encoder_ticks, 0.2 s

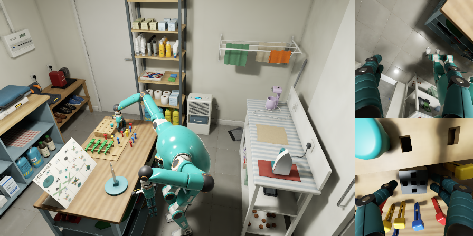R joints 42 115 -56 83 -59 62 -72, 345 -655 863, -1 0 -100, -61 -80 1, 69, tips 0 -44 145, 12 43 146, -12 42 146. L joints 69 126 -24 112 -52 102 -66, 321 420 1130, 0 0 -100, 0 -100 0, 126, tips 0 75 145, 12 -74 147, -12 -74 147. Torso joints 422. Base. Camera 418 1154 2201, -28 -77 -58, -94 35 -2
2531,3360,1405,2994,1379,2755,1231,69,0,-44,145,12,43,146,-12,42,146,2832,3485,1772,3321,1453,3210,1298,126,0,75,145,12,-74,147,-12,-74,147,422,0,0,2048

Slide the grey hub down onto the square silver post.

2526,3351,1402,2994,1374,2742,1234,70,0,-44,145,12,43,147,-12,43,146,2833,3485,1771,3321,1453,3210,1297,126,0,75,145,12,-74,147,-12,-74,147,422,0,0,2048
